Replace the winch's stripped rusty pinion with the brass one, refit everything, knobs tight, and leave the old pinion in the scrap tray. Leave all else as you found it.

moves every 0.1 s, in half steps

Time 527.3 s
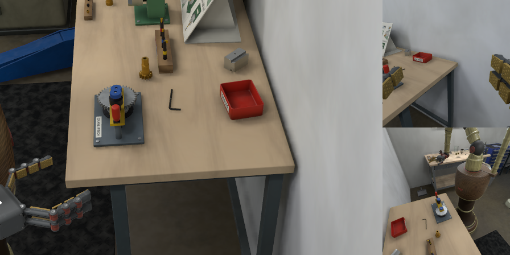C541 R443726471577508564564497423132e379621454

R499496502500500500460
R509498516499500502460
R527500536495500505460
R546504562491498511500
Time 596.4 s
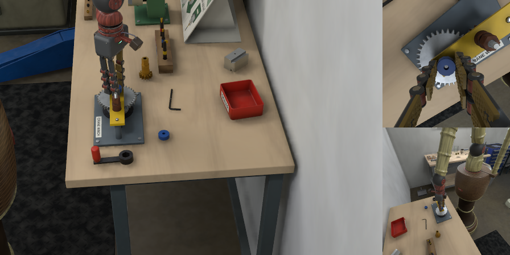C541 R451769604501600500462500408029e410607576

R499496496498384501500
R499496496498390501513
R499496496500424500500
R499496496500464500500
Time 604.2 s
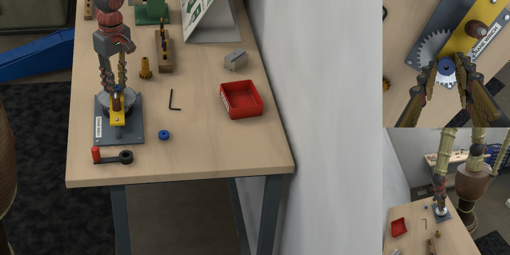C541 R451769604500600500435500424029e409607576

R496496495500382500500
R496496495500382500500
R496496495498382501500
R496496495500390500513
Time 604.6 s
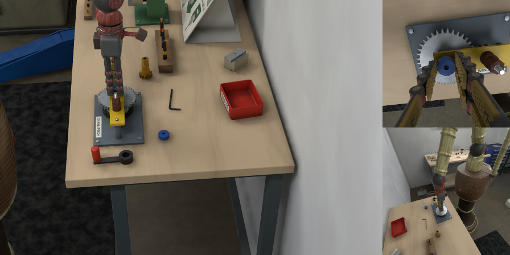C541 R451769604501600500512500401029e409607576

R496496495500424500500
R496496495500462500500
hold
hold
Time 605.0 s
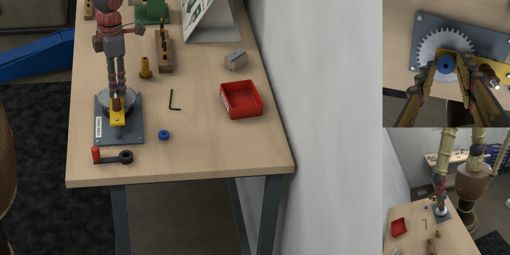C541 R450769604501600500537500407039e409607576

hold
R502498499
hold
hold
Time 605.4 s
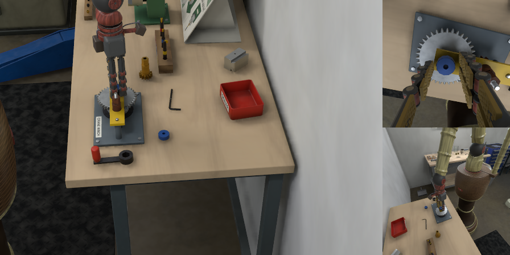C541 R451769604500600500537500407042e409608576

hold
R499496496500546500500
R499496498500592500500
R499496498500616500500
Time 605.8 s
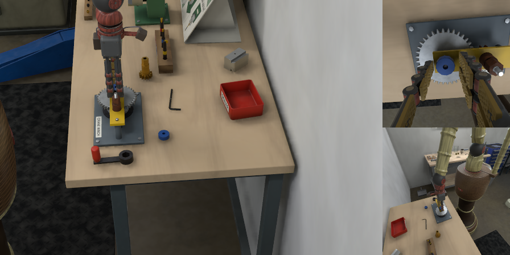C541 R451769604500600500497500400042e409607576

R499498498500616500500
R499498496499616498500
R497498497499616498500
R498496499500618500500
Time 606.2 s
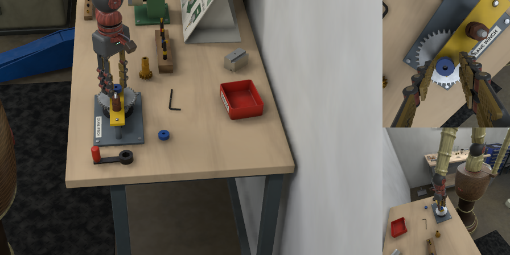C541 R451769604501600500424500435042e409608576

R499496498500618500500
R501496498500618500500
R499498496500616500500
R499498496500616500500
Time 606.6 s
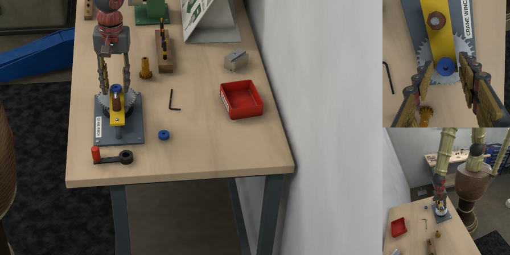C541 R451769604500600500401500513042e409608576

R497496497499616498500
R498496499499618498500
R498496499500618500500
R499496498500616500500
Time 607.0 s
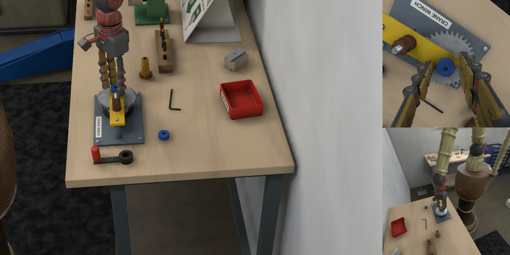C541 R451769604500600500443500582042e409608576

R501498496500616500500
R499498496500616500500
R499498496500618500500
R497496497499618498500
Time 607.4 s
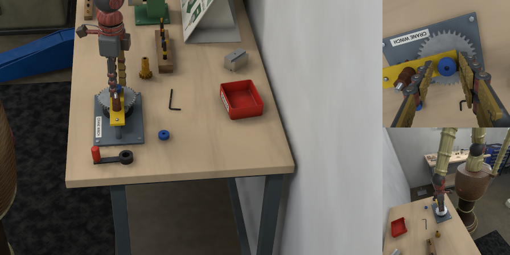C541 R451769604500600500522500597042e409608576

R497496497499616498500
R498496499499616498500
R499496498500616500500
R499498498502616499500
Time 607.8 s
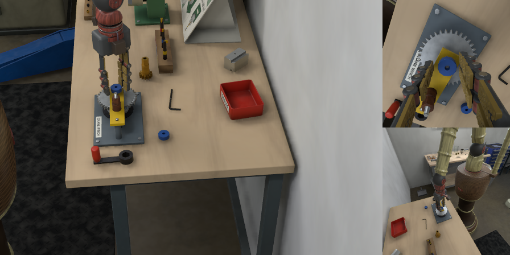C541 R451769604500600499587500550042e409608576

R499498496501618498500
R499496496499618498500
R499496498500616500500
R499496498500616500500
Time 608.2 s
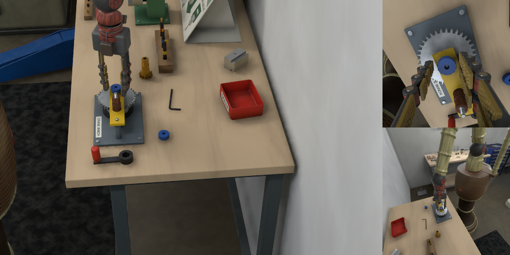C541 R451769604500600500595500469042e409608576

R499498496500610500480
R499496498499576498500
R499496498499536498500
R498496499500510500500
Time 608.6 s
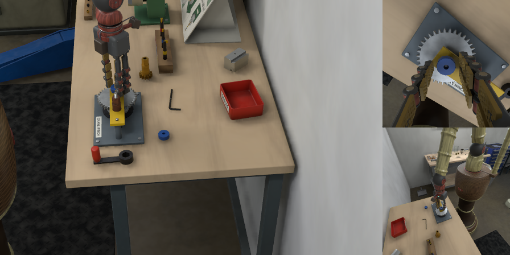C541 R451769604501600499572499430042e408608576

hold
hold
hold
hold
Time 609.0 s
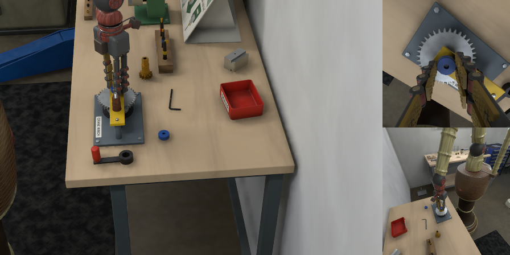C541 R451769604500600500571500430030e409608576

hold
R499496498500454500500
R499496498500408500490
R499496498502384499500
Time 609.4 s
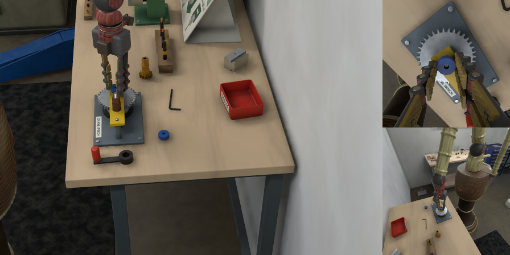C541 R451769604500600499593499464029e409608576

R499496498502384501500
R498496499501382502500
R498496499501382502500
R498496499501382502500
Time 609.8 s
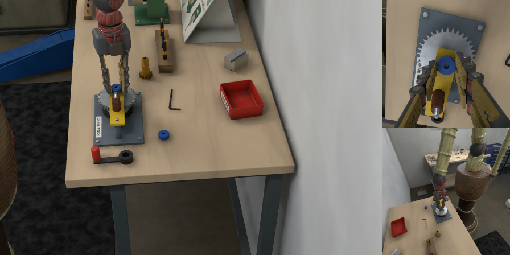C541 R451769604501600500589499545029e408608576

R496496499501384502500
R496496499501384502500
R495496497501384502500
R495496497499382502500
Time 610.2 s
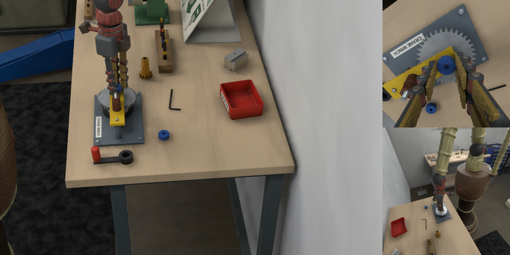C541 R451769604502600500527499596029e408608576

R493496498499382502500
R493496498499382502500
R493496496499384502500
R493496496499384502500
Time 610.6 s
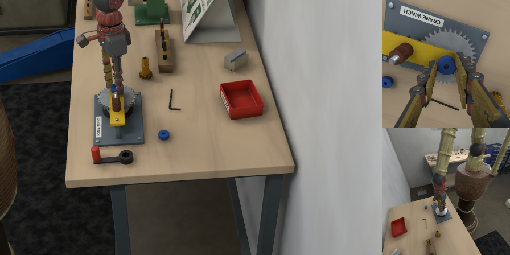C541 R452769604501600501447500585029e408607576

R493496496499384502500
R494496493499382502500
R494496493498382501500
R494496493498384501500
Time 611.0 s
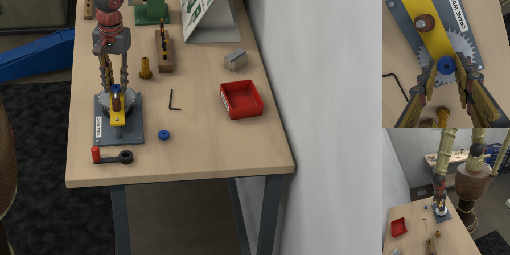C541 R451769604501600501402501517029e408607576

R494496493496384501500
R496496493498382501500
R496496493498382501500
R496496493498384501500
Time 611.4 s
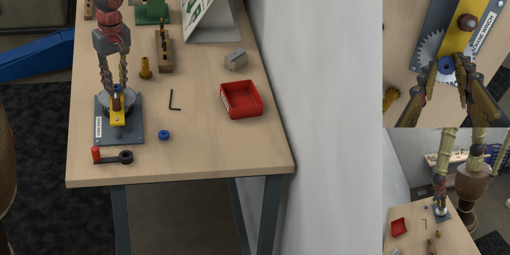C541 R451769604501600500421501439029e408607576

R498496492498384501500
R498496492499384502500
R498496494498382501500
R498496494498382501500
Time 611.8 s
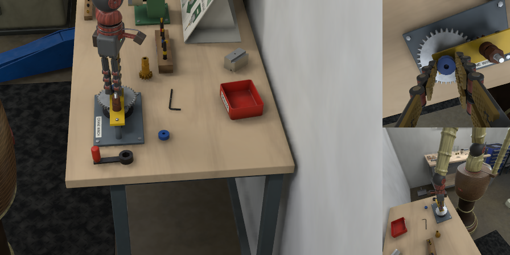C541 R451769604501600500492500400029e409607576

R498496494500390500513
R498496494500426500500
R499496496498464501500
R499496496498488501500
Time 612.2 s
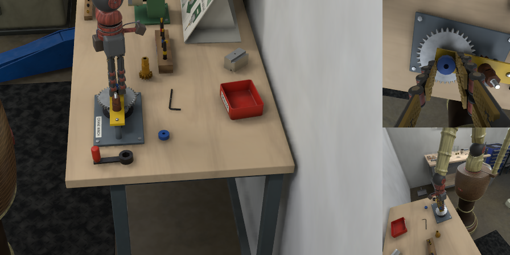C541 R451769604500600500537500407034e409607576

hold
hold
R499498498
hold
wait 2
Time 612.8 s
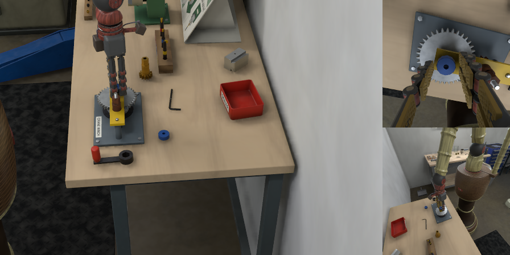C541 R451769604500600499537499407042e409608576

R499496496500546500500
R499496496500592500500
R499496498499614498500
R499498498499616498500
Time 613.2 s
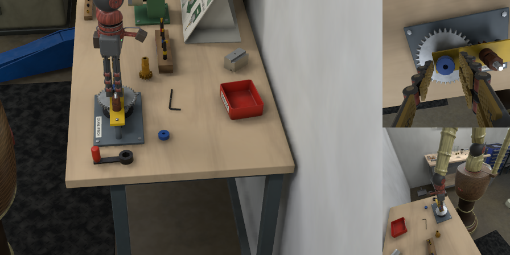C541 R451769604500600499487499401042e409607576

R499498498499616498500
R499498496502616499500
R499496496502616499500
R499496496500618500500
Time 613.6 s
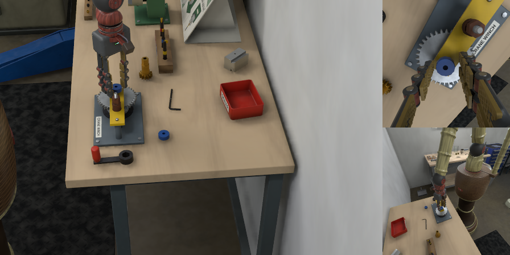C541 R451769604500600500418500443042e409608576

R499496498500616500500
R498498499499616498500
R497498497499616498500
R499496496500616500500
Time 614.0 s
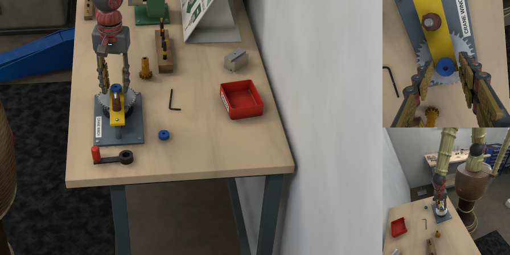C541 R451769604501600500402501522042e408608576

R499496496500616500500
R499496498500616500500
R499498498500616500500
R499496498500616500500
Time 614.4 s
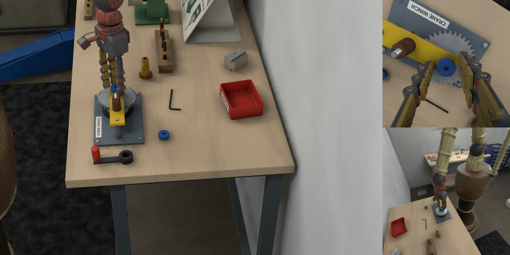C541 R451769604500600500450500587042e409608576

R499498496500616500500
R499496496499616498500
R499496496499616498500
R498496499500616500500
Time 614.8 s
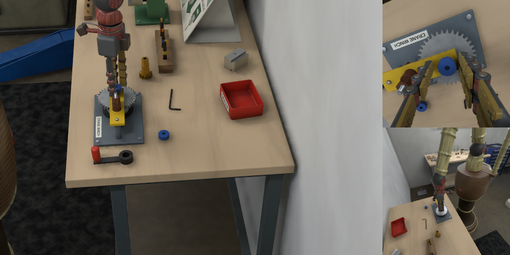C541 R451769604501600499530500595042e408608576

R498498499500616500500
R499498498499616498500
R499496496499616498500
R499496496501616498500
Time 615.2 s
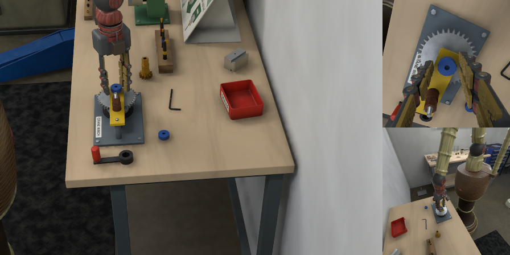C541 R451769604500600499590500543042e408608576

R499496496502616499500
R499496498500616500500
R499496498500616500500
R499498498499610498480
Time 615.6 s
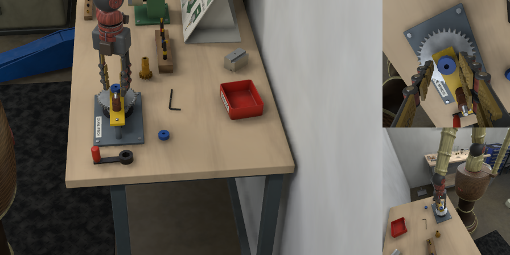C541 R451769604500600500593500462042e408608576

R499498498499576498500
R498496499500536500500
R498496499500510500500
hold
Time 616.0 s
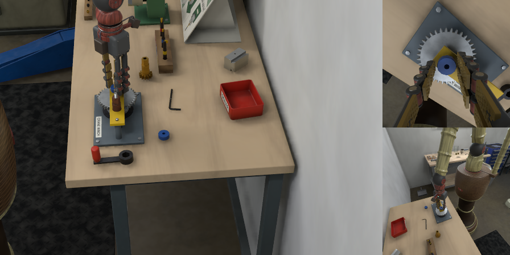C541 R451769604500600499574499432033e408608576

hold
hold
hold
hold
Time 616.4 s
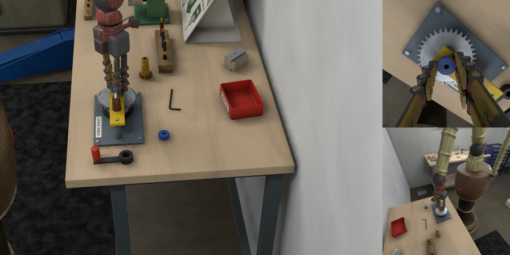C541 R451769604500600499574499433029e408608576

R499496496500454500490
R499496498500408500500
R499496498501384502500
R499496498502384501500
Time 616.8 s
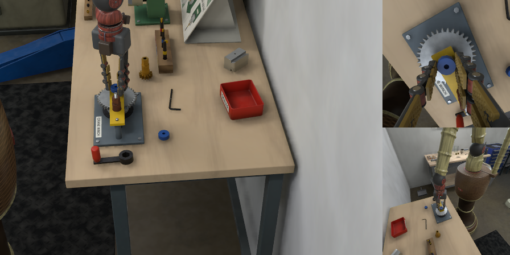C541 R451769604500600499597499478029e408608576

R498496499502384501500
R498496499501382502500
R498494499501382502500
R496494499501382502500
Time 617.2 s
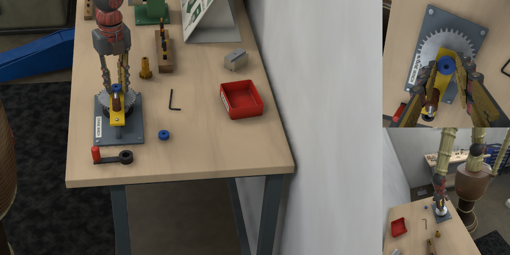C541 R451769604501600500582499557029e408608576

R496494499501384502500
R495496497501384502500
R495496497501384502500
R495496497501382502500
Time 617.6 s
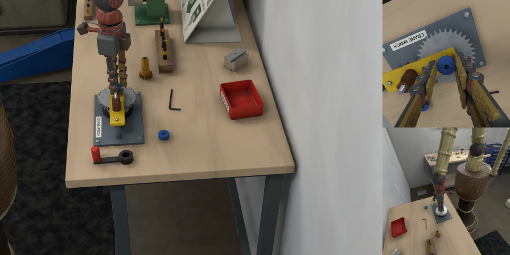C541 R451768604501600500513500599029e408607575

R495498497499382502500
R495498495499384502500
R495498495501384502500
R495498495501382502500
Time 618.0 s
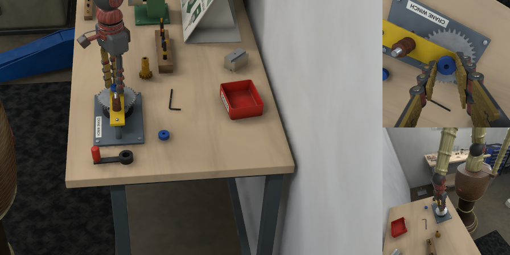C541 R451768604501600500436501576029e408607576

R495496495501382502500
R495496495499384502500
R494498493498384501500
R494498493498384501500
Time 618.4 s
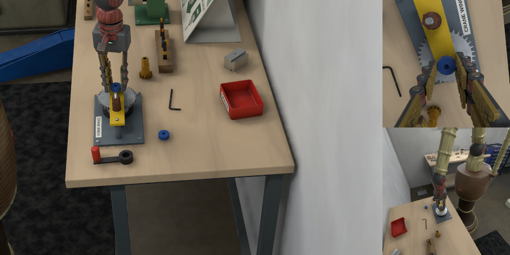C541 R451768604501600500400501504029e408607576

R496498493501382502500
R496498493499382502500
R496498493499384502500
R498498494498384501500
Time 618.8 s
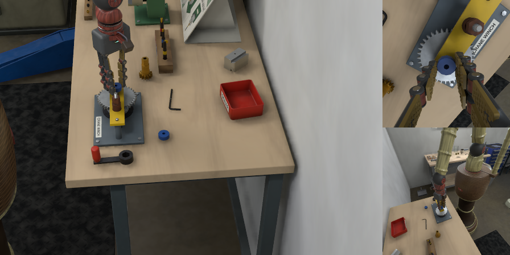C541 R451768604501600500430500428029e408607575

R496498495500382500500
R498496494500382500500
R498496494500384500500
R499496496501392502500
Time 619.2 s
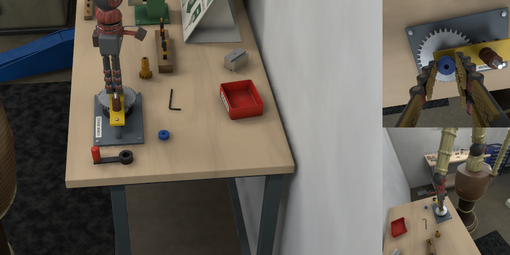C541 R451768604501600500506500400029e408607575

R499496496500430500500
R499496496500472500500
hold
R499498496500500500500
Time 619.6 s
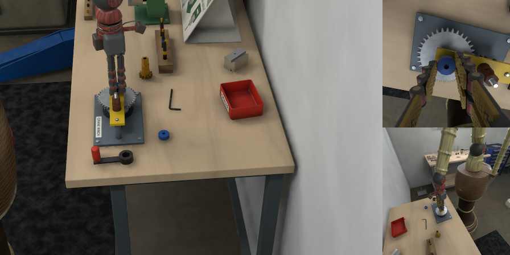C541 R451768604500600500537500407029e408607575

hold
hold
R501474498500506500500
R509456495500516500500
R536460486500534500500
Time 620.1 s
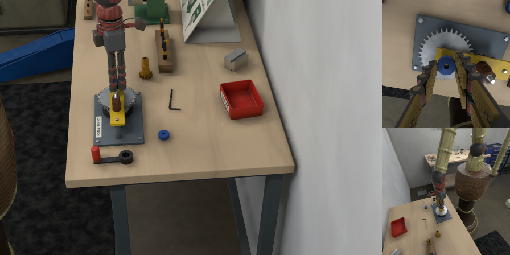C541 R452764604501600500532500405029e406604574

R562484478500552500500
R582516475500562500500
R586540474500566500500
R582556473499568498500
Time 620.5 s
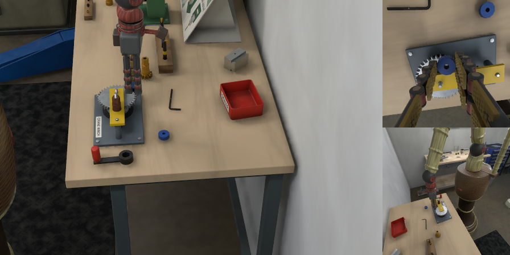C541 R467766600499600500492500400029e415610572

R573560473499566498500
R562562476499562498500
R550558480499556498500
R534550486499540496500
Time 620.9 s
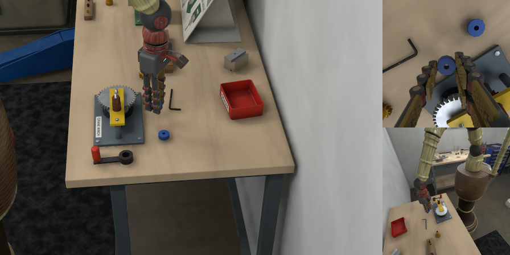C541 R481779595499600500450499414029e427622571

R516540491499524496500
R503522497499512498500
hold
hold
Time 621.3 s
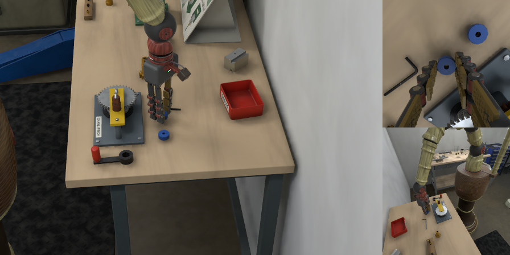C541 R483785595500600500440500420029e430627572

hold
hold
hold
hold
R500496500
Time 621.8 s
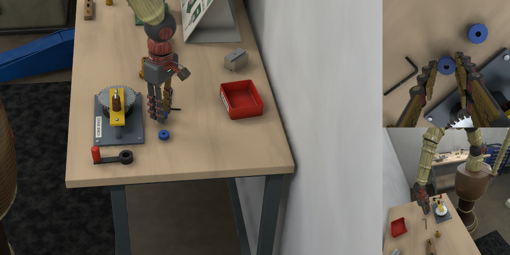C541 R483785595500600500440500420029e430627572

hold
hold
hold
R497506497
R497514497
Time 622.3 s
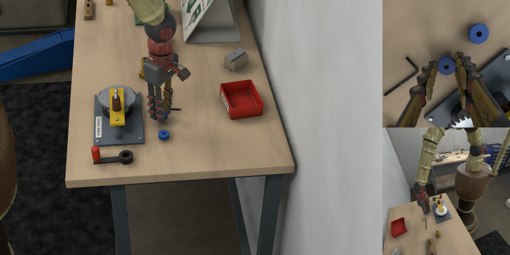C541 R483786595500600499440499420029e431628572

R495516497502500499500
R498510499502500499515
R497504497
R497500497
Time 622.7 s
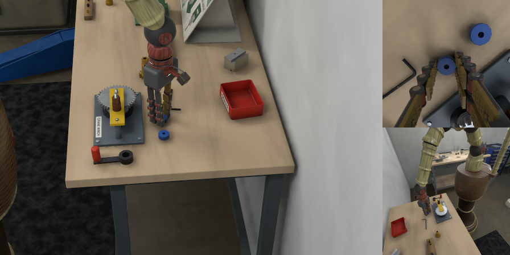C541 R483788595500600500440500420029e432630572

hold
hold
hold
hold
